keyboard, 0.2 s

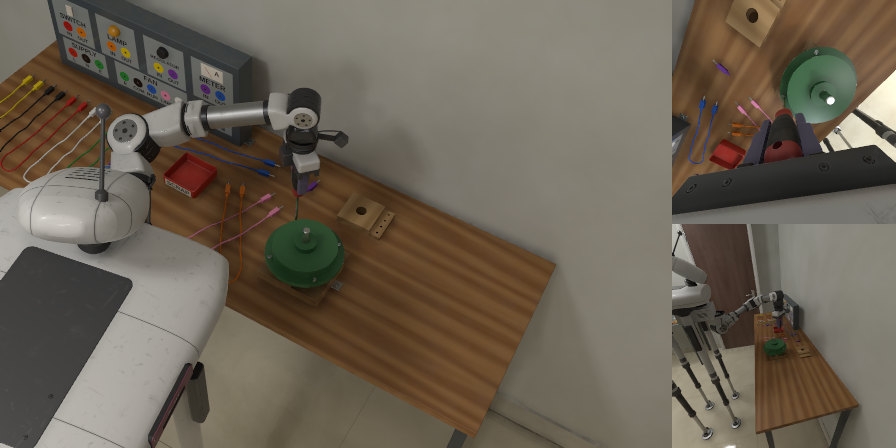R 27 1351 1190, 0 100 0, 34 0 -94, 32. Base. Camera 1569, 6 78 62, 100 -8 0

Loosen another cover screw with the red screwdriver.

> f5 q3 x32
